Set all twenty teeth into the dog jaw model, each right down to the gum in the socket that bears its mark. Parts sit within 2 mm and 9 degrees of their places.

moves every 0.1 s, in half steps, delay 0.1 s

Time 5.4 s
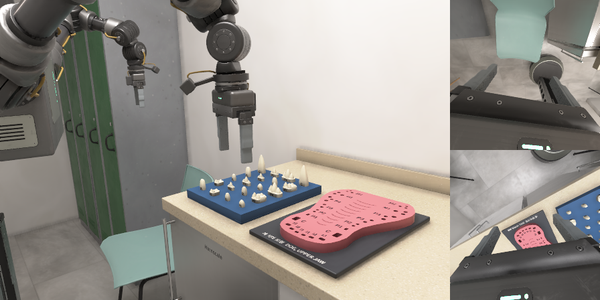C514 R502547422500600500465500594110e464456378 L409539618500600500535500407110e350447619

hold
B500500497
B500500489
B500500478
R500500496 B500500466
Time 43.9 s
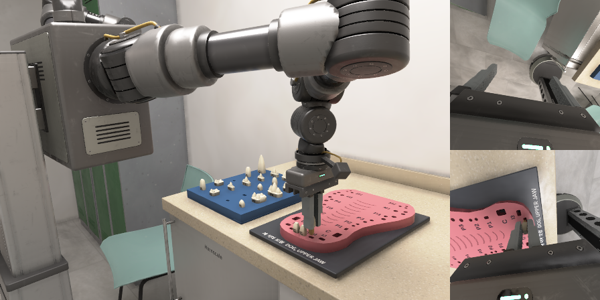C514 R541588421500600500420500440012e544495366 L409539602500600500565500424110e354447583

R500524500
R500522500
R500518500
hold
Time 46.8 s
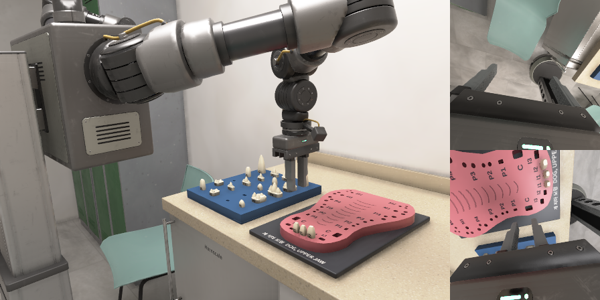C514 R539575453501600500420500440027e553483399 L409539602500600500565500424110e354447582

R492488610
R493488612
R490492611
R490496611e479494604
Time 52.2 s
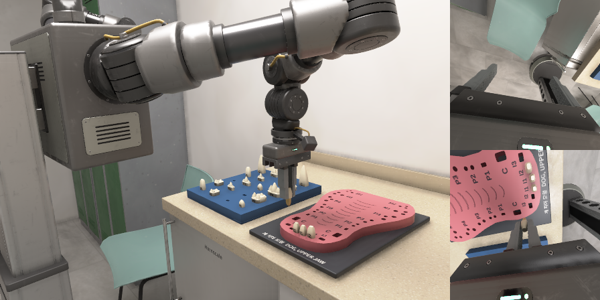C514 R532580443500600500420500440012e553486393 L409539602500600500565500424110e354447582

R498530449
R498526470
R501520487
R501512497
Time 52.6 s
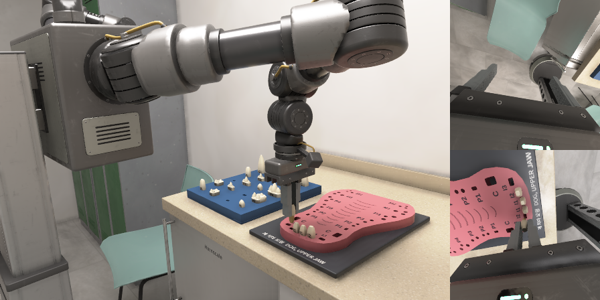C514 R532586433500600500420500440012e551491382 L409539602500600500565500424110e354447582

hold
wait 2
R500500500
R498504501
R498512501
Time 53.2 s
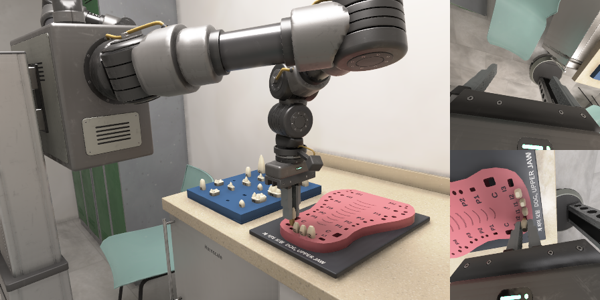C514 R532587433500600500420500440012e551492382 L409539602500600500565500424110e354447582

R500520500
R500524500
R500524500
R500522500
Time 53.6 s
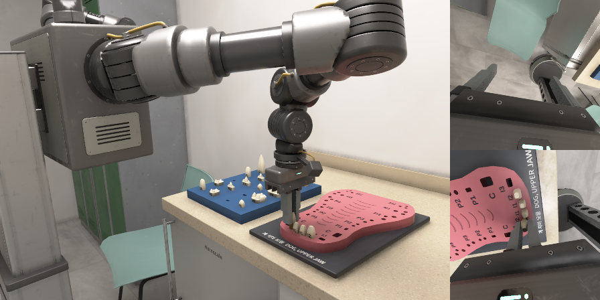C514 R532591433500600500420500440012e552495383 L409539602500600500565500424110e354447582

R500518500
R500510500
hold
hold
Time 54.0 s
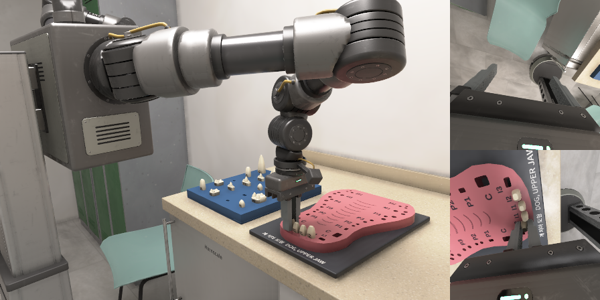C514 R532594433500600500420500440012e552497383 L409539602500600500565500424110e354447582

R500502500500500500510
hold
hold
hold
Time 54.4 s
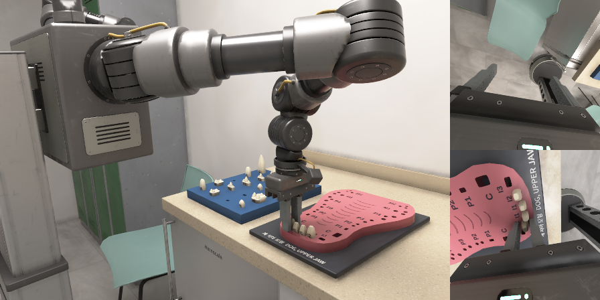C514 R532594433501600500420500440021e552497383 L409539602500600500565500424110e354447582

hold
hold
R497490499
R497476499
R499458498
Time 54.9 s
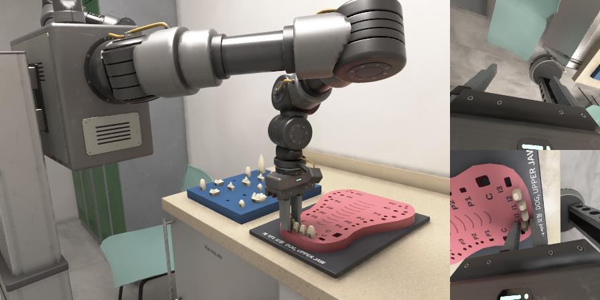C514 R532592433500600500420500440022e552497383 L409539602500600500565500424110e354447582

R497448503
R483450522e504462524
R467460546e514460564
R451470573e520462604
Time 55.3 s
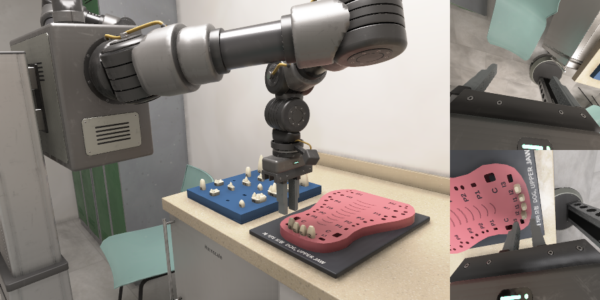C514 R530583436501600500420501440022e551491384 L409538601500600500565500424110e354447582

R442478588e517468632
R436484594e508472647
R435486593501500502507e494476644
R433488593e484480641
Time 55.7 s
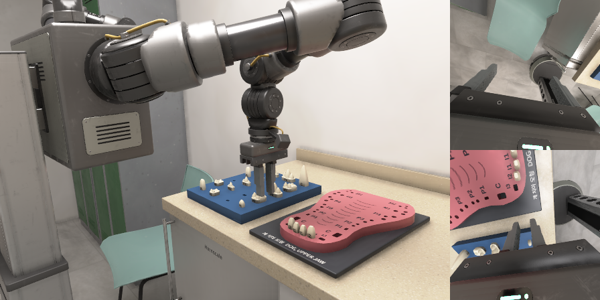C514 R518579453501600499420500440022e554484409 L409539602500600500565500424110e354447582

R435490593e473484637
R435494593
R434496595
R434498595
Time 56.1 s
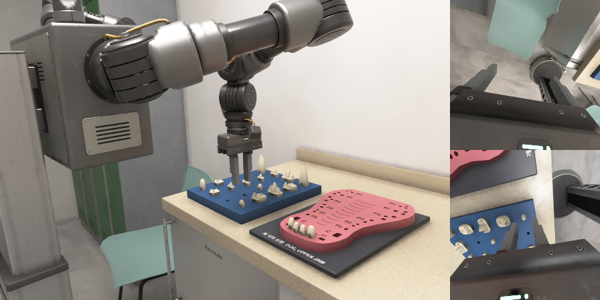C514 R505577472500600500420500440029e549480437 L409539602500600500565500424110e354447582

R434500595
R436502594e443498602
R436506590
R438508589
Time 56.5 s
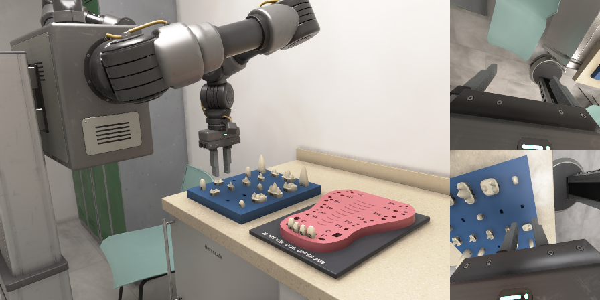C514 R492577491500600500420500440029e539480459 L409539602500600500565500424110e354447582

R442512583
R451518573
R460522558
R473524538
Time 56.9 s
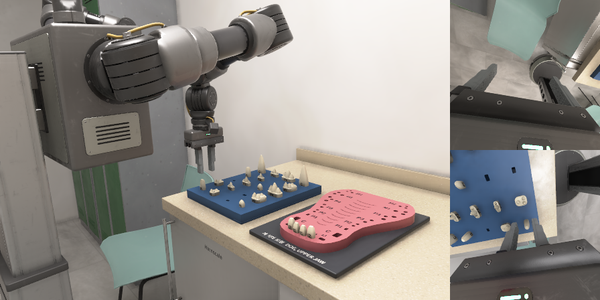C514 R480580507500600500420500440029e527483475 L409539602500600500565500424110e354447582

R485524521
R495516509
hold
hold
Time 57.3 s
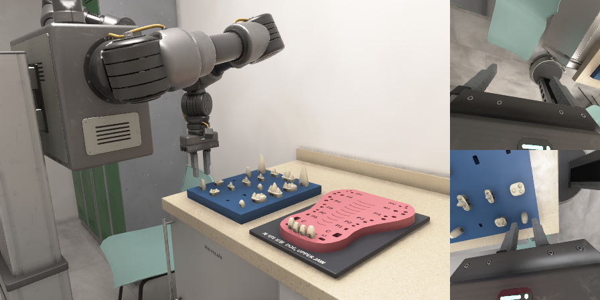C514 R477584511500600500420500440029e522487480 L409539602500600500565500424110e354447582

R500500500
hold
R500512500
R502530499e498518505
R504546498e495530509
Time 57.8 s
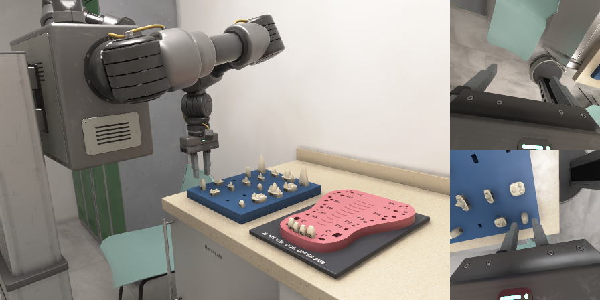C514 R477586511500600500420500440029e522488481 L409539602500600500565500424110e354447582

R502550499
R502542499
R500526500
R499512498
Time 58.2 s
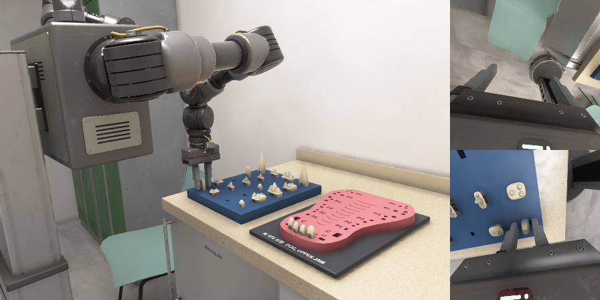C514 R478595511500600500420500440029e522495482 L409539602500600500565500424110e354446583

R499504498
hold
hold
R500500500500500500471
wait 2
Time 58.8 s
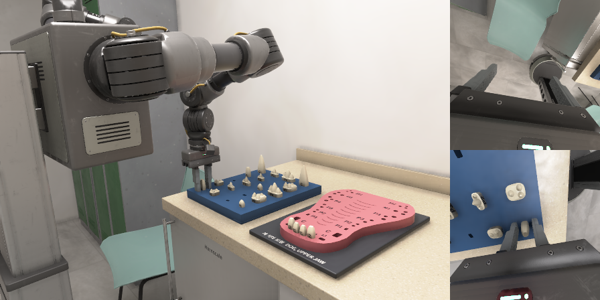C514 R478596511500600500420500440029e522496482 L409539602500600500565500424110e354447583

hold
hold
hold
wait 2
R500490500
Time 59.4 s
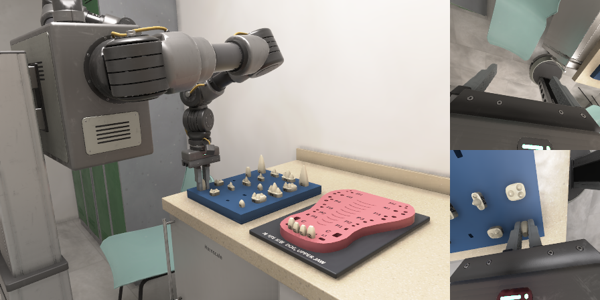C514 R478596511500600500420500440013e522496482 L409539602500600500565500424110e354447583

R500478500
R500464500
R502456495
R514452481
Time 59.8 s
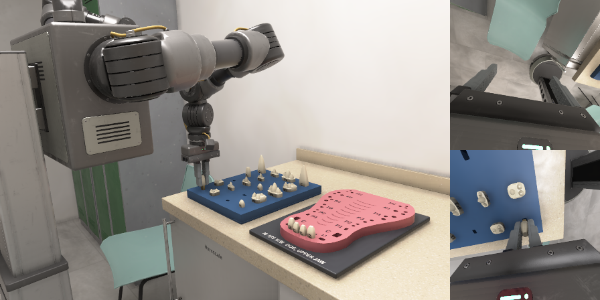C514 R477591511500600500420500440013e522493482 L409539602500600500565500424110e354447583

R529454462
R542456441
R555458425e551458431
R562460415e555458418
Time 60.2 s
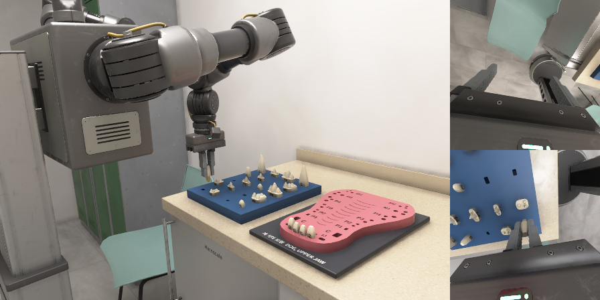C514 R484581502500600500420500440013e528486475 L409539602500600500565500424110e354447583

R565464412e556462407
R565466412
R566468409
R567470407
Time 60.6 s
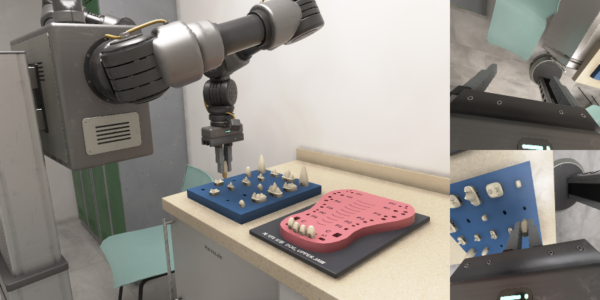C514 R497574485500600501420500440013e540478456 L409539602500600500565500424110e354447582

R567474407
R569478406
R568480408e524488366
R567484407
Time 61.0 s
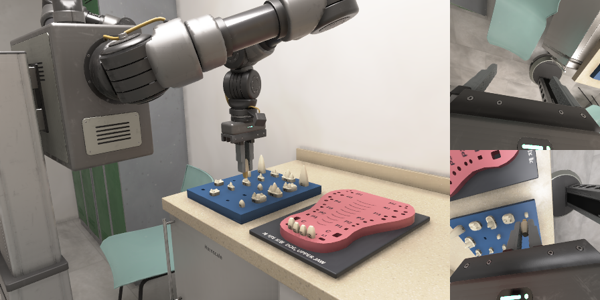C514 R511569466500600500420500440013e549475430 L409539602500600500565500424110e354447582

R567486407
R569490406
R569496406
R569504406e477518369
